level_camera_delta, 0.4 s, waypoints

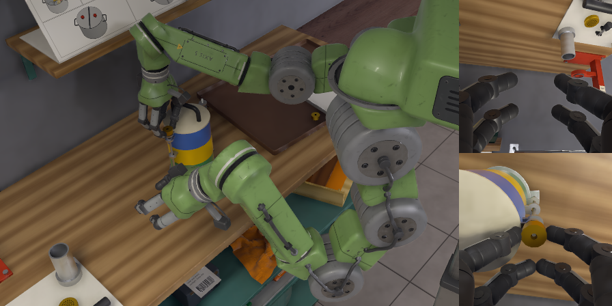R -214 808 1007, -7 100 4, -54 -1 -84, 20, tips 18 -19 146, 18 17 146, -18 7 143, -18 -7 142. L -176 721 676, -63 67 41, -54 0 -84, 35, tips 18 26 147, 18 -26 146, -18 -26 146, -18 26 146. Base. Camera 997, -4 67 74, 100 6 0

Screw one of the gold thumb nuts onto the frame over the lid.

R512500508500602500486t500509497i500489496m500499500r500501500 L500500501500500500501t500501500i500500501m500500501r500500500 B499500500
